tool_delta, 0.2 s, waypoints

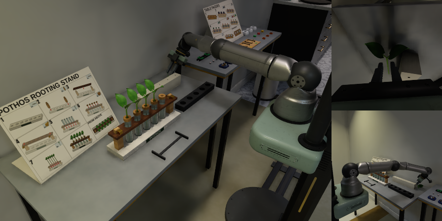R 26 685 1412, -48 83 -28, 76 24 -60, 19. Camera 1523, 0 57 82, 100 0 0

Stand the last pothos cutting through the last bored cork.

R499500500500500500500
